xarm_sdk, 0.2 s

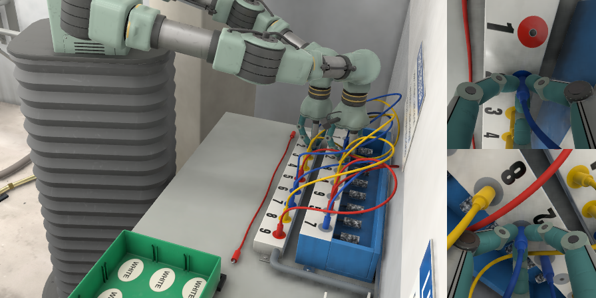R 655 -152 103, 1 0 -100, -9 100 0, 9, tips 0 -13 145, 10 6 144, -11 4 145. L 603 -11 52, 2 0 -100, 94 35 1, 9, tips 0 14 145, 10 -5 145, -11 -5 145. Base. Camera 317 -1181 730, 2 85 -52, 100 0 4
right.set_servo_cartesian([654.7, -151.6, 102.5, 179.9, 0.8, -174.7])
right.set_gripper_position(51)
right.move_thumb(0.0, -12.9, 145.4)
right.move_index(10.3, 6.2, 144.4)
right.move_middle(-11.0, 4.4, 144.6)
left.set_servo_cartesian([602.9, -11.2, 52.2, 179.3, 0.5, 110.6])
left.set_gripper_position(51)
left.move_thumb(0.0, 13.9, 145.5)
left.move_index(9.9, -5.5, 144.6)
left.move_middle(-10.7, -4.6, 144.7)
base.move(0.0, 0.0, 0.0)

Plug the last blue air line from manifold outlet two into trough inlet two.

right.set_servo_cartesian([653.5, -151.9, 101.3, 180.0, 0.6, -174.7])
right.set_gripper_position(137)
right.move_thumb(0.0, -20.5, 146.4)
right.move_index(17.8, 10.2, 146.4)
right.move_middle(-17.6, 10.5, 146.5)
left.set_servo_cartesian([602.5, -10.2, 52.0, 179.3, 0.4, 110.6])
left.set_gripper_position(142)
left.move_thumb(0.0, 20.9, 146.5)
left.move_index(17.9, -10.5, 146.6)
left.move_middle(-17.8, -10.2, 146.7)
